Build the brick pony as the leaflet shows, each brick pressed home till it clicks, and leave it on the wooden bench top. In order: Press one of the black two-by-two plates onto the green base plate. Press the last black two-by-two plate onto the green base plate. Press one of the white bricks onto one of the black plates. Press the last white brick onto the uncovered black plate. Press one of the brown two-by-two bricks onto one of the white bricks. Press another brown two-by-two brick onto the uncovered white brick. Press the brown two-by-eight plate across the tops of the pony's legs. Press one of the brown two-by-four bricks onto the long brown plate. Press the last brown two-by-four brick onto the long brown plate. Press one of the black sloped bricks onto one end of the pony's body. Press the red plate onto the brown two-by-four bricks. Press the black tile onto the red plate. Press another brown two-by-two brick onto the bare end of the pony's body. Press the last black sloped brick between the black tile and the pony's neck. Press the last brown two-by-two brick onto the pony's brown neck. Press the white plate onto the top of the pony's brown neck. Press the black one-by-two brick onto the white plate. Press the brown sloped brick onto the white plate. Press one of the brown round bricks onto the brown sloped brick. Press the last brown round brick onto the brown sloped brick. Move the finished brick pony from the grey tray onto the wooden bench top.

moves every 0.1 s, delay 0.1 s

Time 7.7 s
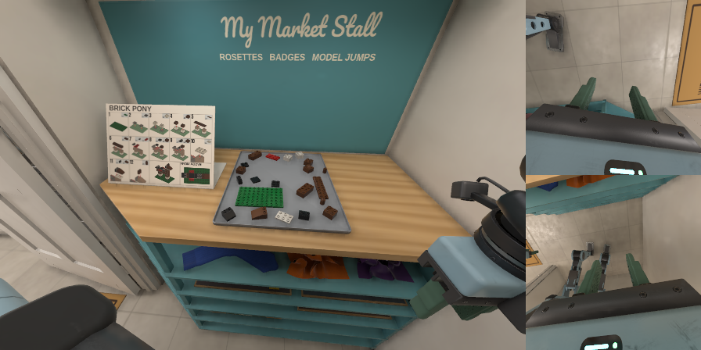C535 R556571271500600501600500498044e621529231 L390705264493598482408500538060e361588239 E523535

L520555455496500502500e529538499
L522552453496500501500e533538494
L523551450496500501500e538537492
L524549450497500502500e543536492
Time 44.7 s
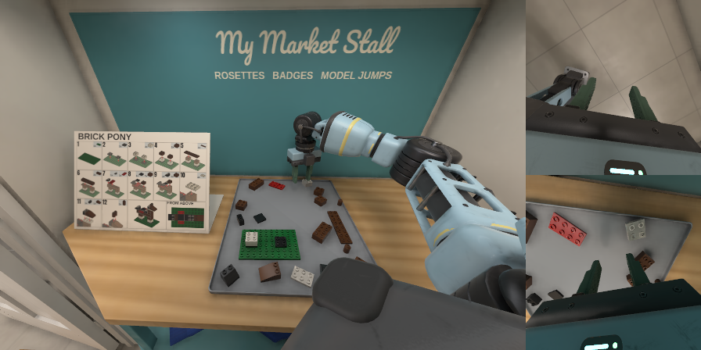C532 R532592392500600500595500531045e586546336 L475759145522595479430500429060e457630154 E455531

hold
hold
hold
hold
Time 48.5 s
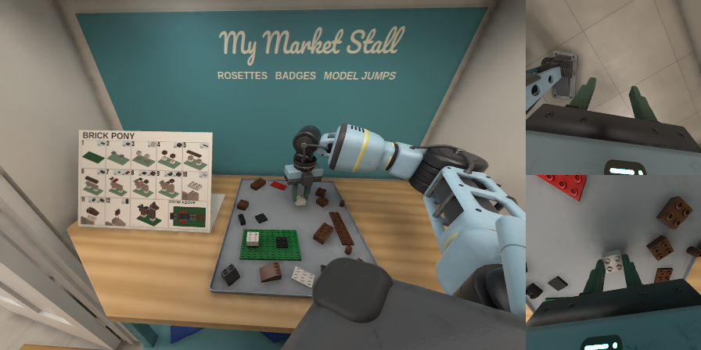C532 R526597367500600501599500516030e595548333 L475759145522595479430500428060e459630154 E455531

R470493439499508501500e492495505
R472493443499507501500e487496508
R474493447499507500500e482497510
R478495455500506500500e481497510
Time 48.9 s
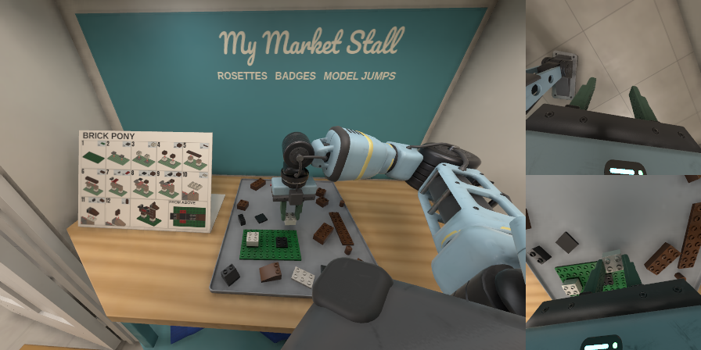C532 R515594341499600500600501505030e593547334 L475759145522595479430500428060e459630155 E455531

R482499465500505501500
R489504478499503501500
R494507489
hold
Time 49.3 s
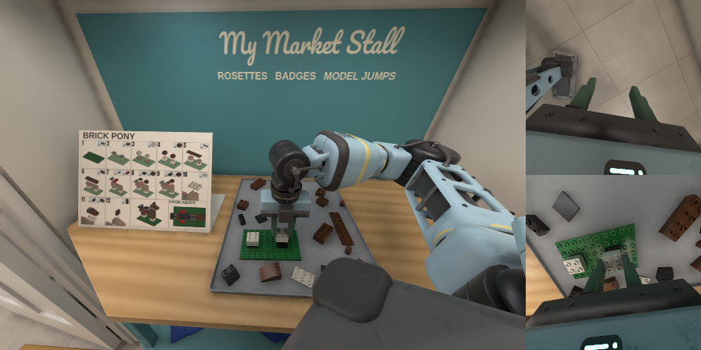C532 R509594328499600500600501499030e586546338 L475759145522595479430500428060e459630155 E455531

hold
R500500500
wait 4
R502501502
R503502503
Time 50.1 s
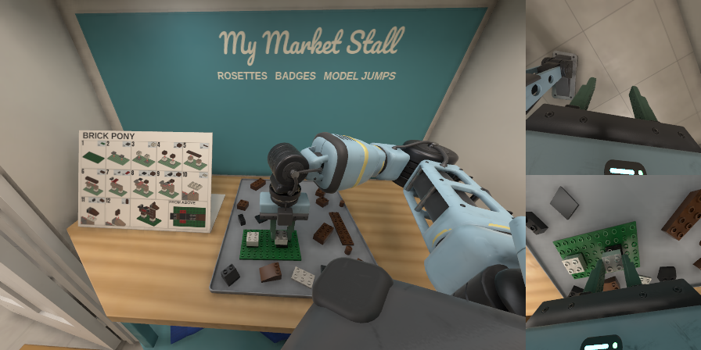C532 R509595328499600499600501499030e585547338 L475759145522595479430500428060e459630155 E455531

R503504503
R501505501
R500505500
R500505500
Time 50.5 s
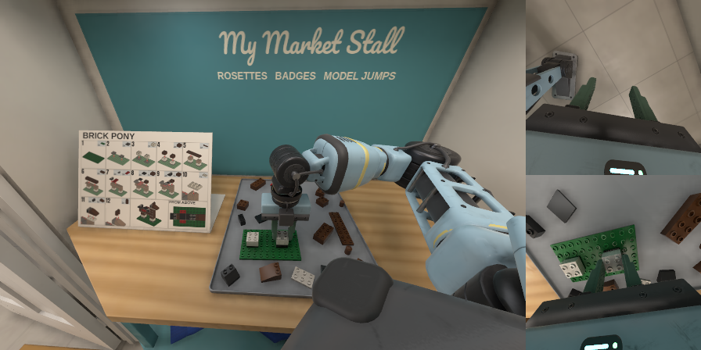C532 R509597329499600499600501499030e586547337 L475759145522595479430500428060e459630155 E455531

R501506500
R501508500
R501511500499500499500
R502512500
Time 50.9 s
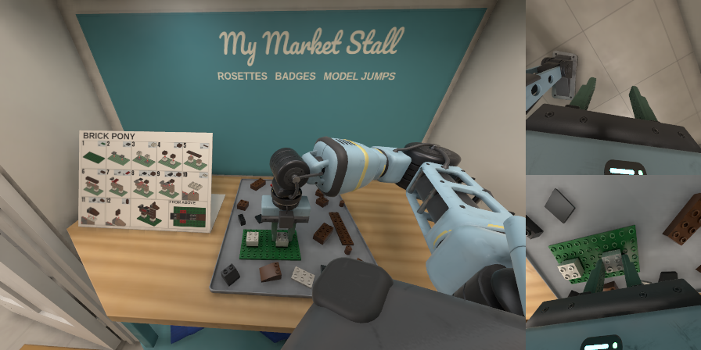C532 R509598329499600500600501499030e587548337 L475759145522595479430500429060e459630155 E455531

R502512500
hold
hold
R501506500
R501501500500500500512
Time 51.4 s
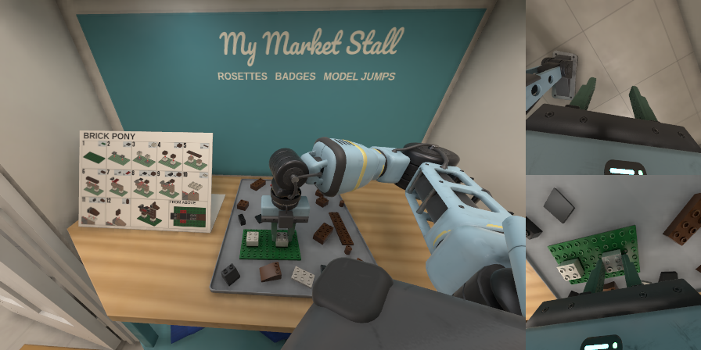C532 R509599329499600499600501499030e586548338 L475759145522595479430500428060e459630155 E455531

R501500500
hold
hold
hold
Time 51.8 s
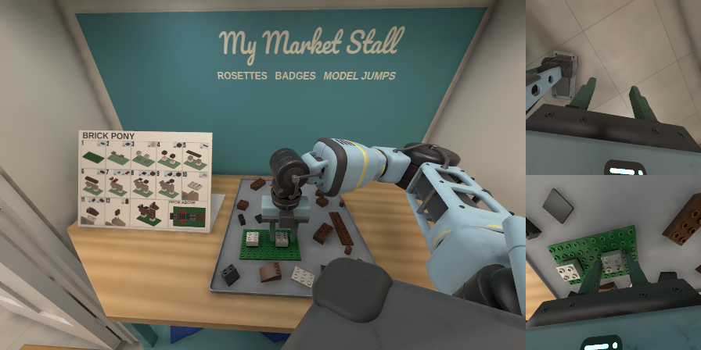C532 R510599329499600499600501499042e587548337 L475759145522595479430500428060e459630155 E455531

hold
R497489502500501500500
R493479507501502500500
R483477522501505500500
R472483537500509499503e472492511
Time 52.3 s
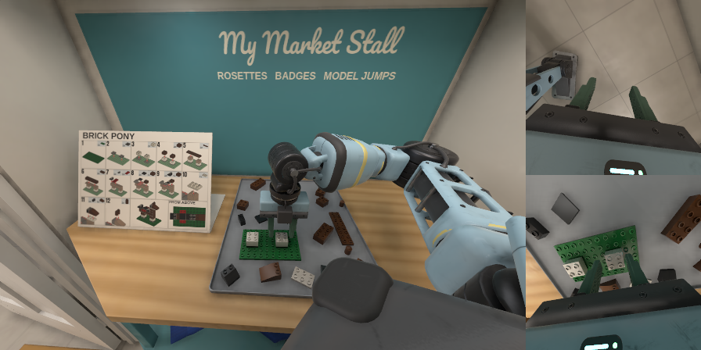C532 R508594330499600500600501497042e585547338 L475759145522595479430500428060e459630155 E455531

R464493547500512499500e463493513
R460501551500513500500e459497512
R461506551501512500500e458500509
R464507548501512500500
